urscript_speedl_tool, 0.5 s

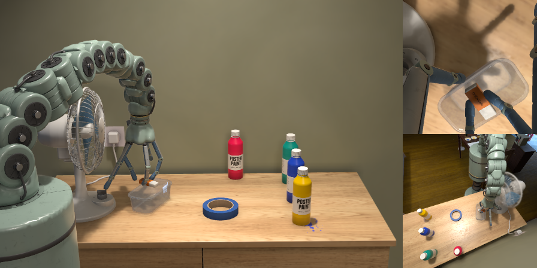R -213 749 1745, -5 100 4, 88 6 -46, 37, tips 0 -21 190, 129 -42 174, 17 23 191, -15 20 191, -129 -42 174. Camera 1654, -1 32 95, 100 2 0

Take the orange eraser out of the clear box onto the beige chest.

speedl(in_tool([-0.033, 0.016, -0.009, 0.00, 0.00, 0.00]), a=5)
rq_move(224)
set_thumb([0.000, 0.000, 0.000])
set_index([0.000, 0.000, 0.000])
set_middle([0.000, 0.000, 0.000])
set_ring([0.000, 0.000, 0.000])
set_little([0.000, 0.000, 0.000])
